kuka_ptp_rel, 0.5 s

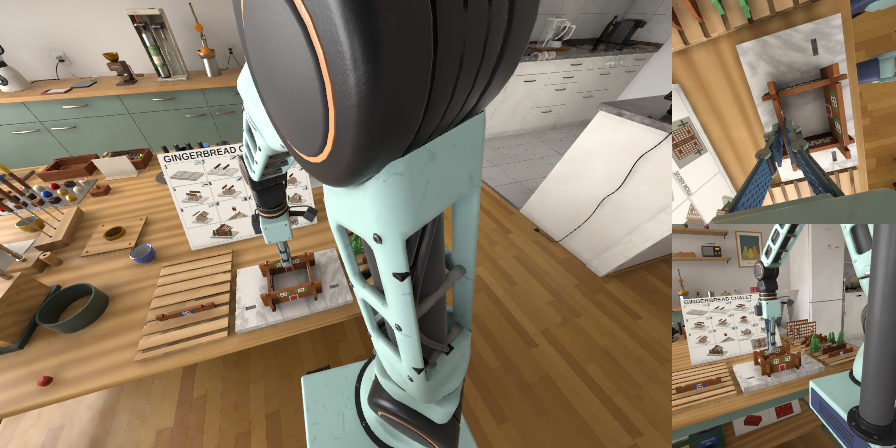R joints -50 13 -26 120 8 48 -75, 380 175 880, 0 0 -100, -100 -6 0, 7. Torso joints 250. Base. Camera -1 118 1388, 68 -15 -72, -21 -98 0

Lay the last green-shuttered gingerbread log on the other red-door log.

PTP_REL {A1 0.08, A2 0.20, A3 0.07, A4 0.17, A5 0.13, A6 -0.39, A7 -0.10}
GRIP(16.8)
